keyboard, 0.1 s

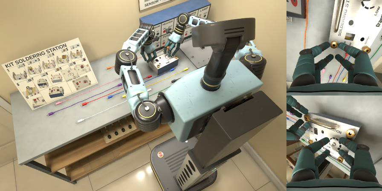R 122 870 882, -37 87 -34, 64 50 59, 23, tips 19 -19 131, 19 20 131, -19 19 131, -19 -19 131. L -11 878 848, 3 100 -1, 67 -2 -75, 19, tips 18 17 129, 19 -18 130, -19 -9 130, -19 10 130. Base. Camera 963, -4 84 54, 100 5 0

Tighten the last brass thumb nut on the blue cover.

R> z18 L> d2 r1 s1 k1 q6 x2 thumb 1 1 1 index 0 1 0 middle 0 -4 0 ring 0 5 0
